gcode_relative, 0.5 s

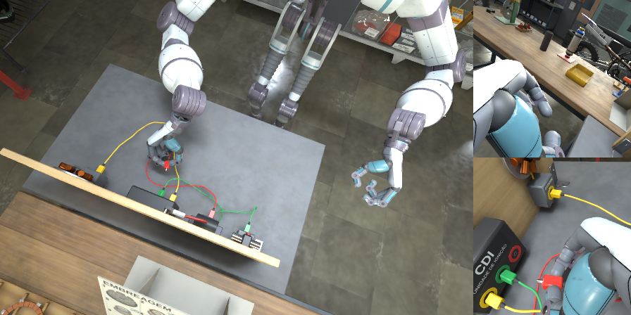R 781 -164 86, 51 46 -73, 33 -88 -33, 4, tips 24 40 132, 27 72 136, 9 56 79. L 574 425 189, 68 -46 -57, -57 -82 0, 12, tips 24 -36 134, 26 -81 135, 8 -54 93. Camera 933 110 935, -33 -9 -94, -48 87 8

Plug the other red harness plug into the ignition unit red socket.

T1 G91 G1 X50.7 Y-20.7 Z-27.1 A3.2 B5.4 C-14.2 S0.0
